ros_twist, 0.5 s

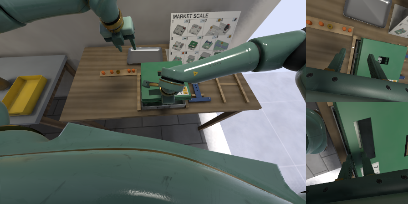R 383 5 121, 26 7 -96, 93 25 27, 22. L 518 205 266, 35 -3 -94, 22 -97 11, 54. Base. Camera 123 12 567, 44 8 -90, 19 -98 0

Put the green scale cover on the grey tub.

right_twist: {linear: {x: 0.000, y: -0.001, z: -0.006}, angular: {x: 0.00, y: -0.01, z: 0.01}}
right_gripper: {position: 0.000}
left_twist: {linear: {x: 0.000, y: 0.000, z: 0.000}, angular: {x: 0.00, y: 0.00, z: 0.00}}
left_gripper: {position: 0.054}
cmd_vel: {linear: {x: 0.000, y: 0.000}, angular: {z: 0.000}}
